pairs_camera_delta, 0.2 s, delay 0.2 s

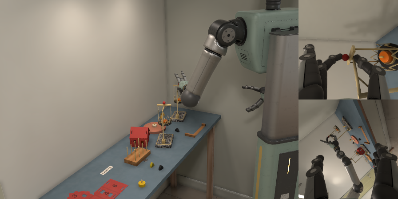R 600 -7 1768, -84 23 48, 9 95 -30, 126, tips 0 -75 145, 23 74 147, 0 74 147, -23 74 147. L 213 -101 2023, -22 -21 95, 8 97 23, 27, tips 0 23 144, 23 -89 140, 0 -21 146, -23 -79 145. Base. Camera 871, -5 -93 -35

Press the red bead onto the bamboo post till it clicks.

R: position x=+0 y=+0 z=+0 rotation rx=+0.0 ry=+0.0 rz=-0.1 ring ring_x=+0 ring_y=+0 ring_z=+0 | L: position x=-1 y=-1 z=+4 rotation rx=-0.1 ry=+0.0 rz=+0.0 grip=-15 thumb thumb_x=+0 thumb_y=-28 thumb_z=-13 index index_x=+0 index_y=+0 index_z=+0 middle middle_x=+0 middle_y=+42 middle_z=-24 ring ring_x=+0 ring_y=+2 ring_z=+0 | base forward=+0 left=+0 turn_left=+0.0
